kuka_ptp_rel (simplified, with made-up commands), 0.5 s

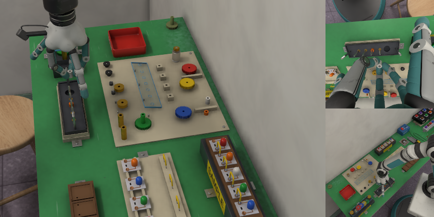R joints -11 11 133 0 35 -1, 428 74 110, 0 0 -100, 98 22 0, 8, tips 0 -12 147, 106 -34 135, 7 9 147, -7 9 148, -101 -33 138. Torso joints 668. Base. Camera 64 -922 904, 41 63 -66, 85 -53 1

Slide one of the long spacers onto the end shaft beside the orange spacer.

PTP_REL {A1 -0.82, A2 2.41, A3 1.22, A4 0.01, A5 -3.62, A6 0.81}
GRIP(0.0)
